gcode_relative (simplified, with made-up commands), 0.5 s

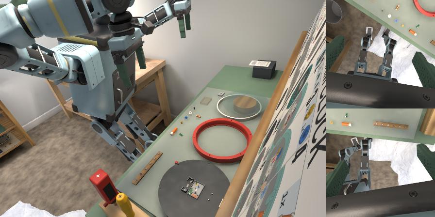R 340 -334 418, 0 0 -100, 0 -100 0, 110. L 427 45 431, 1 0 -100, 0 -100 0, 110. Base. Camera 620 -821 651, -33 75 -57, 94 28 -18

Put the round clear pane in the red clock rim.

M100 (base) 99.4 -18.3 -14.2
